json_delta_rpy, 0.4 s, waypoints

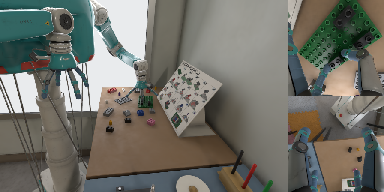R 288 -32 249, 0 0 -100, 0 100 0, 126, tips 0 -73 123, 72 0 123, 0 72 123, -72 0 123. L 199 473 24, 4 10 -99, 64 -76 -5, 34, tips 0 24 123, 98 0 107, 0 -24 122, -98 0 106. Base. Camera 813 -251 478, -58 70 -42, 75 66 6

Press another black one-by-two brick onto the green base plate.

{"right": {"position": {"x": 0.1, "y": 0.2, "z": -0.2}}, "left": {"position": {"x": -0.6, "y": -1.7, "z": 24.6}, "rotation": {"roll": -1.4, "pitch": 0.5, "yaw": -0.1}, "grip": 0.28, "thumb": {"thumb_x": 0.0, "thumb_y": 1.1, "thumb_z": 0.6}, "index": {"index_x": -1.0, "index_y": 0.0, "index_z": 1.0}, "middle": {"middle_x": 0.0, "middle_y": -1.0, "middle_z": 1.0}, "ring": {"ring_x": 0.0, "ring_y": 0.0, "ring_z": 1.0}}, "base": {"forward": 0.2, "left": 0.0, "turn_left": 0.0}}
